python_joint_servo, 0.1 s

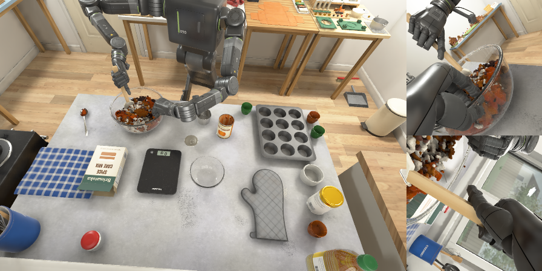R joints 98 59 -113 120 0 -34 11, 553 -189 222, 94 -21 -27, 19 98 -9, 0, tips 65 97 77, 23 43 57, 5 44 53, -13 42 47, -29 39 44. L joints 52 12 -31 62 93 -92 -74, 498 19 103, -11 -40 -91, 23 88 -42, 0, tips 15 -37 124, 23 -54 125, 2 -48 124, -12 -48 122, -28 -49 109. Torso joints 382. Base. Camera 1067 416 865, -55 -17 -82, -35 94 4
right.servo_j([1.710, 1.031, -1.964, 2.101, -0.004, -0.592, 0.187])
right.gripper.move(0.000)
right.move_thumb(0.065, 0.097, 0.077)
right.move_index(0.023, 0.043, 0.057)
right.move_middle(0.005, 0.044, 0.053)
right.move_ring(-0.013, 0.042, 0.047)
right.move_little(-0.029, 0.039, 0.044)
left.servo_j([0.904, 0.207, -0.534, 1.080, 1.621, -1.604, -1.295])
left.gripper.move(0.000)
left.move_thumb(0.015, -0.037, 0.124)
left.move_index(0.023, -0.054, 0.125)
left.move_middle(0.002, -0.048, 0.124)
left.move_ring(-0.012, -0.048, 0.122)
left.move_little(-0.028, -0.049, 0.109)
torso.move(0.382)
base.move(0.000, 0.000, 0.000)

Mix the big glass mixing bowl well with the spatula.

right.servo_j([1.587, 0.987, -1.871, 2.082, -0.148, -0.623, 0.340])
right.move_thumb(0.064, 0.095, 0.079)
right.move_index(0.023, 0.045, 0.056)
right.move_middle(0.006, 0.047, 0.053)
right.move_ring(-0.012, 0.043, 0.047)
right.move_little(-0.028, 0.040, 0.043)
left.servo_j([0.905, 0.204, -0.533, 1.079, 1.623, -1.606, -1.299])
left.move_thumb(0.009, -0.068, 0.109)
left.move_index(0.020, -0.039, 0.119)
left.move_middle(0.005, -0.039, 0.118)
left.move_little(-0.028, -0.048, 0.109)
